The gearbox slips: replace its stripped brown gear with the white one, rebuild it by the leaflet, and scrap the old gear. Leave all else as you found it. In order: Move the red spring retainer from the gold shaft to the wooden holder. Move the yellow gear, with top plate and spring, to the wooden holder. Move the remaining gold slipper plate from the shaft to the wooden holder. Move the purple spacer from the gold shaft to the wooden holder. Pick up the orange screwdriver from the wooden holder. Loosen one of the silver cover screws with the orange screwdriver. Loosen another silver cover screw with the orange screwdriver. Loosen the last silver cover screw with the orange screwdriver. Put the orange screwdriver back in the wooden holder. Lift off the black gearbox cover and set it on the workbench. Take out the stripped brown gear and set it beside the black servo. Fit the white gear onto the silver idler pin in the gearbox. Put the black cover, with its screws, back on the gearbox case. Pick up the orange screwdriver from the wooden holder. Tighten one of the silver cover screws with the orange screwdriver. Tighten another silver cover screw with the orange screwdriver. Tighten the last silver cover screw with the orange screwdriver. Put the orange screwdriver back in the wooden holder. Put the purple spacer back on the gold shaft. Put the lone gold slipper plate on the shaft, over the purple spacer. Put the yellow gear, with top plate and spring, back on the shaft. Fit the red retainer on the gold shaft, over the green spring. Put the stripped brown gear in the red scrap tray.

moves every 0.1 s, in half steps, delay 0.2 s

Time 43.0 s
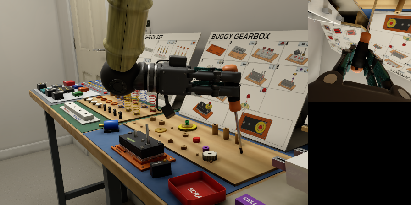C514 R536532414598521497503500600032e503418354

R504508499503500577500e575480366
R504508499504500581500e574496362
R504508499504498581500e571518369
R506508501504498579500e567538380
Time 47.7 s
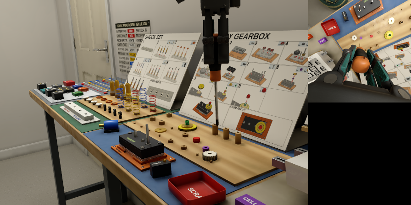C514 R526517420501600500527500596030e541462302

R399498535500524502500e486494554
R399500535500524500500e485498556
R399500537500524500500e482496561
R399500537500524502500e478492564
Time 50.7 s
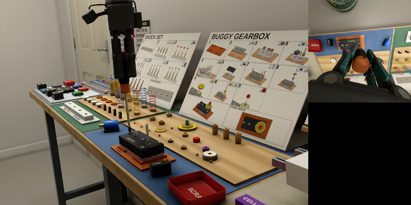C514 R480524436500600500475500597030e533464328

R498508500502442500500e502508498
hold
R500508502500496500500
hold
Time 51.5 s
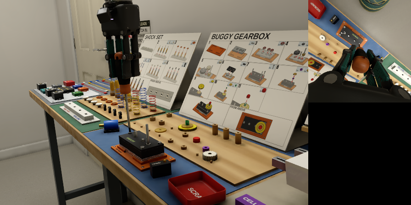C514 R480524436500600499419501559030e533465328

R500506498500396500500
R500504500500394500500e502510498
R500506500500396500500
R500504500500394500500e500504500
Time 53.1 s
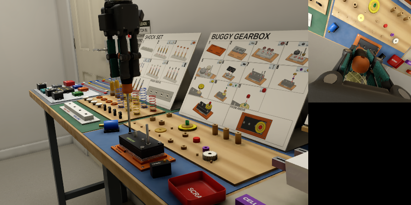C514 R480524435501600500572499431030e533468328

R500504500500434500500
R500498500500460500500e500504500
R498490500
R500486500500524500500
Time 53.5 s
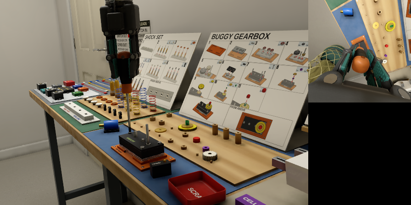C514 R480524436500600500599500487030e533468328

R498488500500568500500e500492500
R498496498500596502500e500500500
R500500500500604500500
R500502500500602500500e501496496
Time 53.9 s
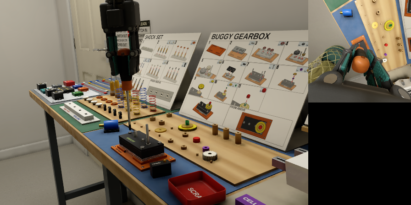C514 R480522436500600500593500462030e533467328

R498498498500604500500e498500502
R498498498500604500500e500500500
R500496500500604500500e500494500
R498502500500604500500e500498500
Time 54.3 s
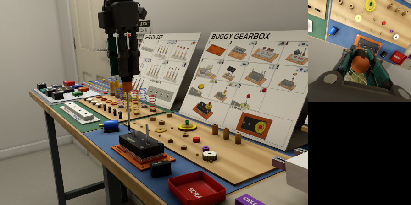C514 R480523435500600500548500412030e533467328

R498500500500604500500e500498500
R498498500500604500500
R498500500500604500500e498494502
R498500500500604500500e500500500
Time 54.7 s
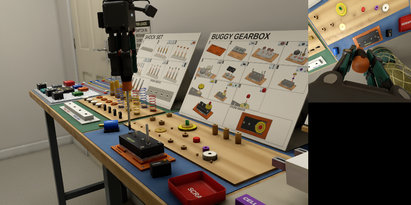C514 R480522435500600500473500404030e533466328

R498500500500604502500e500500500
R500498502500604502500e498494502
R498500500500604500500e498494502
R498500500500604500500e498494502
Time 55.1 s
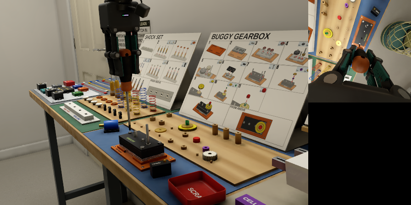C514 R480522436500600500413500451030e533465328

R498498500500604500500e498494502
R500498500500604500500e500498500
R500500500500604500500
R500500500500604502500e498492502
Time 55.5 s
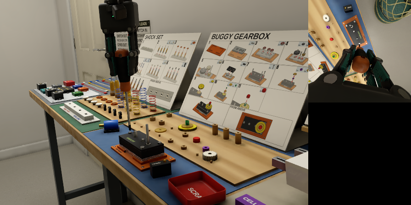C514 R480522436500600500406500535030e533464328

R500498502500604502500e498498502
R500498502500604500500e500500500
R500500500500594500500
R498498500500576500500e498492502
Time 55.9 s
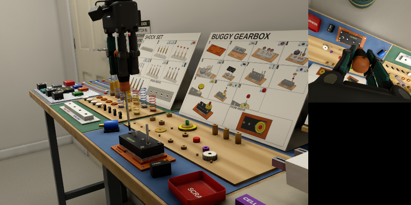C514 R480522436500600500450500586030e533462328

R498504500500546500500
R500514500500520500500
R500514500
hold
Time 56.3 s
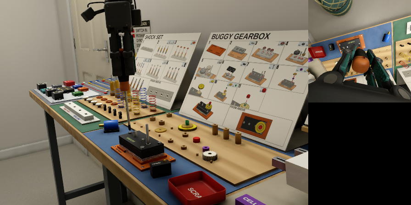C514 R480523436500600500504500600030e533462328

hold
hold
R500504500500492500500
R500504500500456500500e502508498
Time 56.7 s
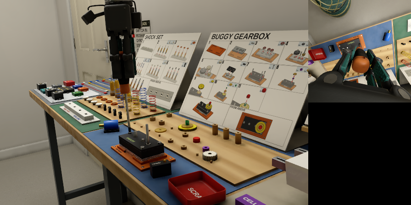C514 R480524436500600500505500600030e533462328

R500504500500418500500e502510498
R500504500500400500500e502508498
R500504500500394500500e502508498
R498504500500392500500e502508498
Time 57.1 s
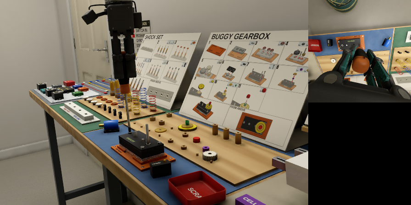C514 R480524436500600500466500594030e533463328

R498504500500392498500e500510502
R498504500500394498500
R500504500500396500500e502506498
R500504498502394500500
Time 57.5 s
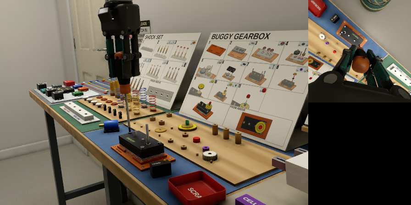C514 R480524436500600500409500542030e533464328

R500504498502394500500e500508500
R500504500502394500500e502510498
R500504500500394498500e502510498
R500504500502394500500
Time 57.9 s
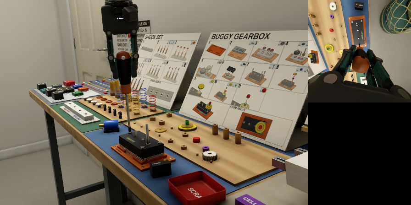C514 R480524436500600500403500476030e533464328

R500504500502394500500e502508498
R500504500502394500500
R500504502502394500500e502508498
R500504502500392500500e502510498
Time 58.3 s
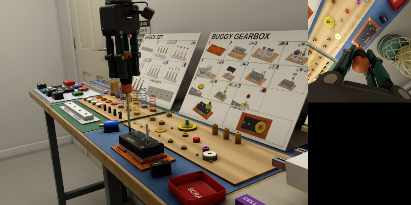C514 R480524435500600500456500410030e533465328

R500504502502394500500e500508500
R500504500502396500500e500506500
R500504500502394500500e500506500
R500504502502396500500e502508498
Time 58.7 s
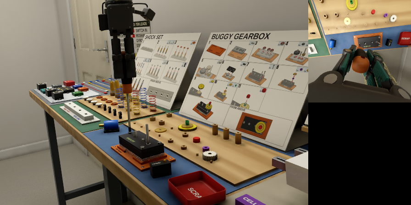C514 R480524436500600499523499403030e533466328

R500504502500394502500
R500504502500398502500e500504500
R498504500502412500500
R498504500502432500500e502510498
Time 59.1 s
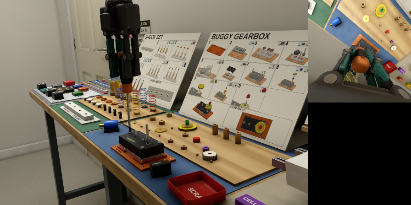C514 R480524436500600499585499447030e533467328

R500496500500462502500
R500488502500494502500
R498486500500540500500
R498492498500580500500e498492502
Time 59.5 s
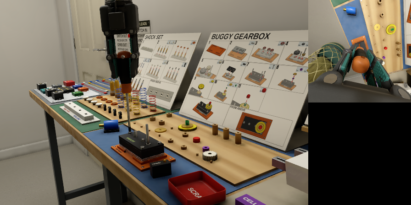C514 R480524436500600500600500493030e533467328

R498498500500600500500e500502500
R500500500500604500500e500502500
R500498500500604500500
R498498498500604500500e501492496
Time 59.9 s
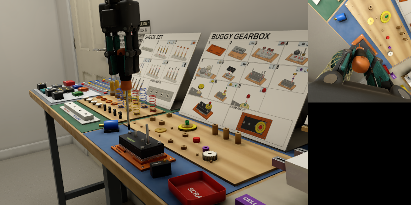C514 R480522436500600500579500439030e533466328

R498498498500604500500e500502500
R498500500500604500500
R500500502500604500500e500494500
R498500500500604500500e500500500
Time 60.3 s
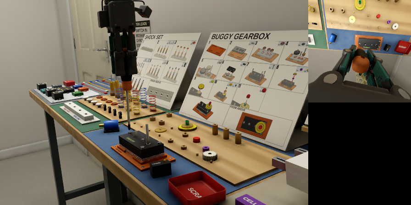C514 R480522435500600500523500403030e533465328

R498500500500604500500e500500500
R498500500500604500500
R498500500500604500500e498492502
R498498500500604500500e500498500
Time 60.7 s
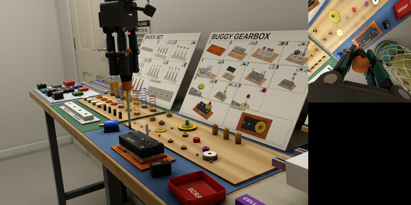C514 R480522436500600500448500415030e533464328

R500498500500604502500e500500500
R500498500500604502500
R500500500500604500500e498494502
R498498502500604500500
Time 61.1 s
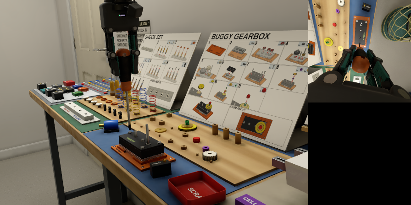C514 R480522436500600500403500476030e533463328

R498500502500604500500e498496502
R500498500500602500500e500500500
R500500500500604502500
R500498500500604502500e500488498
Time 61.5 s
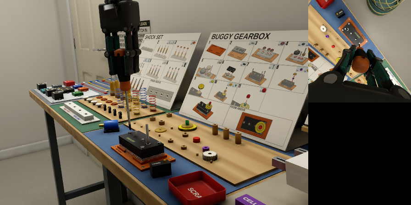C514 R480522436500600500420500560030e533462328

R500500500500600500500e498496502
R500500500500584500500
R500500500500566500500e500498500
R498506500500538500500
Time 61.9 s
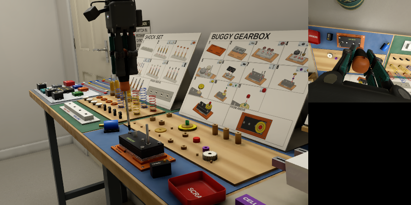C514 R480522436500600500474500597030e533460328

R498514500
hold
R500504500500500500500
hold
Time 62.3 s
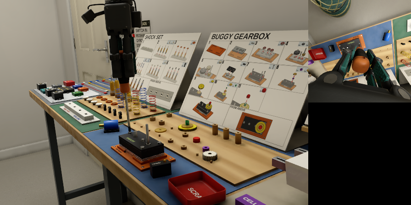C514 R480524436500600500505500600030e533460328

hold
R500504500500456500500e502506498
R500504500500412500500e502508498
R498504500500396500500e499510504
R498504500500396498500e499508504
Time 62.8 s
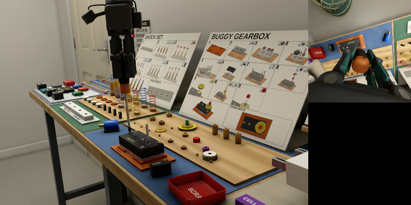C514 R480524436500600500484500599030e533461328

R498504500500394498500e499508504
R500504500500392500500
R500504500500392500500e502506498
R500504500502394500500e503512495
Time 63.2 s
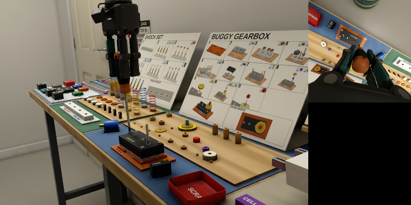C514 R480524436500600500426500567030e533462328

R500504500502394500500e502508498
R500504500502394500500e502508498
R498504500502394498500e502508498
R500504500502394498500e502508498
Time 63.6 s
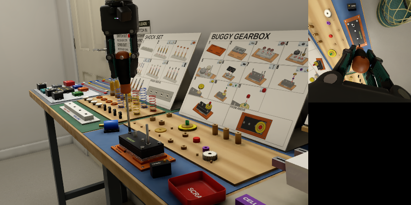C514 R480524436499600500401499485030e533464328

R500504500502394500500
R500504500502396500500e502506498
R500504500502394500500e502508498
R500504502502394500500e502508498
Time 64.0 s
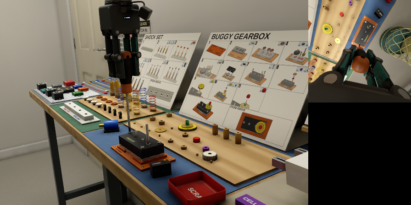C514 R480524436500600499432499426030e533464328

R500504502502394500500e502508498
R500504500502394500500e502510498
R500504500502394500500
R500504500502394500500e500506500
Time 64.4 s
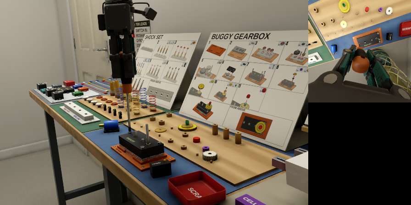C514 R480524435500600499504499400030e533465328

R500504502502394500500e502512498
R500504502500394500500
R500504502500398502500e502508498
R500504500502412502500
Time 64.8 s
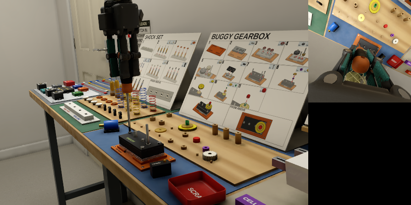C514 R480524435501600499579499439030e533465328

R498504500502432500500e502508498
R498496502500462500500
R498488502500494502500
R500486500500540502500e501490496
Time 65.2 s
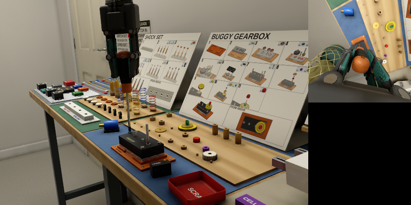C514 R480524435501600500599499489030e533466328

R500492498500582500500e501494496
R498498498500600500500e498496502
R498500500500602500500e500496500
R498498500500604500500e500494500
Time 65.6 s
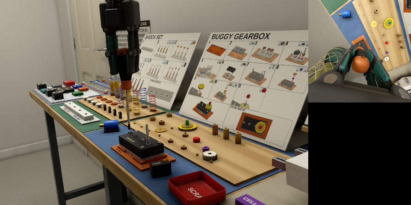C514 R480522435500600500593500464030e533465328

R498500500500606500500e500498500
R498500500500604500500
R500500500500602500500e498494502
R498498500500604500500e500498500
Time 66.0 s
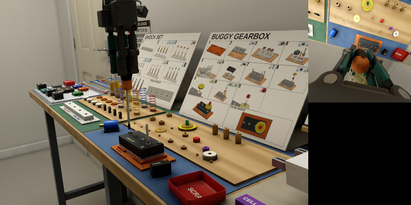C514 R480522436500600500532500405030e533464328

R498500500500604500500e500498500
R498498500500604500500e498494502
R500500500500604502500
R500498500500604502500e498494502
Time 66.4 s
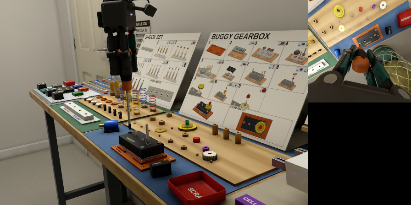C514 R480522436500600500465500406030e533463328

R500498502500604500500e500498500
R498500502500604500500e498494502
R498500502500606500500e498492502
R498498500500604500500e498494502
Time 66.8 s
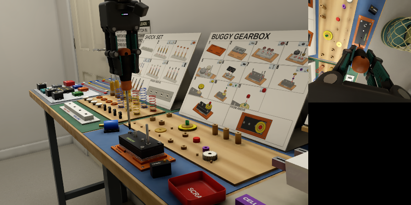C514 R480522436500600500410500457030e533462328

R500500500500604502500e498494502
R500500500500604502500e500492498
R500498500500604500500e498494502
R500498500498604500500
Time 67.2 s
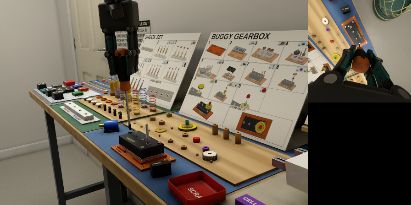C514 R480522436500600500410500543030e533460328

R500498500500604500500e500488498
R500500500500600500500e501496496
R500500498500584500500
R500500500500566502500e498496502
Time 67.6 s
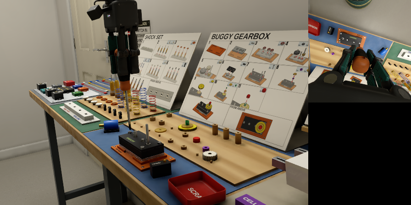C514 R480522436500600500457500590030e533458328

R498508500500538500500
R500514500500514500500
R500510500
R500504500
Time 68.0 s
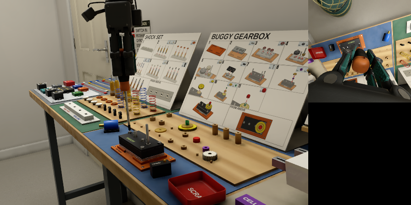C514 R480523436500600500504500600030e532458328

hold
hold
R498504500500456500500e500512502
R498504500500412500500
R500504500500396500500e500510502
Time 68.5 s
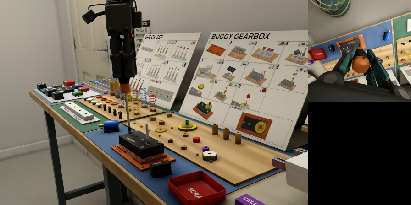C514 R480524436500600500502500600030e533459328

R500506500500394500500e502516500
R498506500500394500500
R498504500500394500500e502508498
R498504500500392498500e500514502
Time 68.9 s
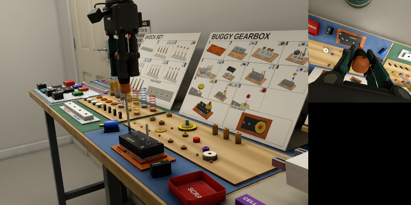C514 R480524436500600500440500580030e533460328

R498506500500394498500
R500506500500394500500e502504498
R500506498502396500500e502510498
R500506498502394500500e502510498
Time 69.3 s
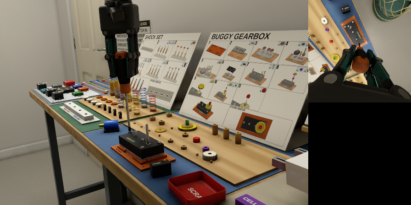C514 R480524436500600499401500514030e533461328

R500506500500392500500e503510495
R500506500500394500500e502508498
R500506500500394500500e502508498
R500506500502394500500e502508498
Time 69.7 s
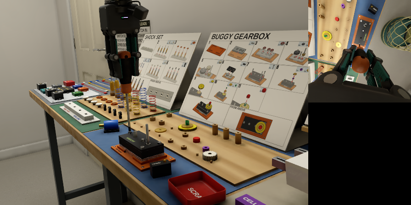C514 R480524436500600500419500441030e533463328

R500506500502392500500e503510495
R500506500502394500500e502508498
R500504502500394500500e502508498
R500504502500394500500e502508498
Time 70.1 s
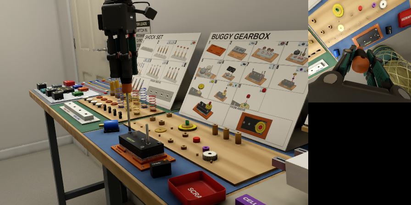C514 R480524435500600500494500400030e533464328

R500506500502392500500e502510498
R500506500502394500500e502510498
R500504500502394500500e502508498
R500504502500396502500e502508498
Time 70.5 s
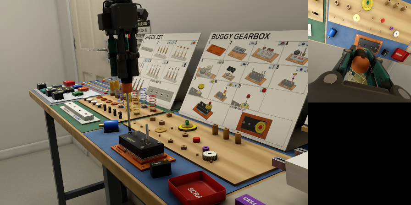C514 R480524435501600500566499425030e533465328

R500504502500412502500
R500504500500432500500e502508498
R498496500500460500500
R500488500500492500500
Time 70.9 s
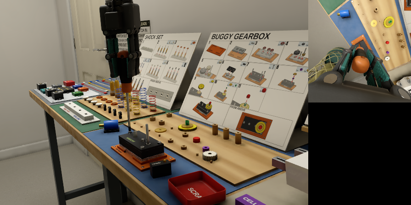C514 R480524436500600500599500483030e533466328

R500486500500540502500
R498492500500582502500e501494496
R498498498500600500500e500502500
R498500500500604500500
